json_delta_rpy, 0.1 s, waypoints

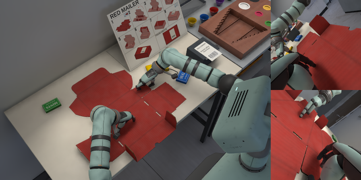R 618 -171 2, 10 14 -98, 29 94 17, 26, tips 13 13 90, 13 65 91, 5 37 63. L 524 32 13, 0 -2 -100, 3 100 -2, 56, tips 14 9 103, 13 -82 106, 5 -37 62. Base. Camera 33 432 1116, 44 -41 -80, -69 -72 -1

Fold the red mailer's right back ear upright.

{"right": {"position": {"x": 1.4, "y": 1.0, "z": 2.0}, "rotation": {"roll": 0.2, "pitch": 0.1, "yaw": 0.0}, "thumb": {"thumb_x": 0.9, "thumb_y": 0.0, "thumb_z": 0.1}, "index": {"index_x": 0.1, "index_y": -0.2, "index_z": -0.5}, "middle": {"middle_x": 0.0, "middle_y": 0.5, "middle_z": -1.6}}, "left": {"position": {"x": 0.7, "y": 1.6, "z": -12.2}, "rotation": {"roll": 1.2, "pitch": 0.5, "yaw": 0.3}, "grip": 0.52, "thumb": {"thumb_x": 1.3, "thumb_y": -3.9, "thumb_z": 0.8}, "index": {"index_x": 0.2, "index_y": 10.2, "index_z": 2.0}, "middle": {"middle_x": 0.0, "middle_y": 0.5, "middle_z": 0.1}}, "base": {"forward": 0.3, "left": 0.7, "turn_left": 0.0}}
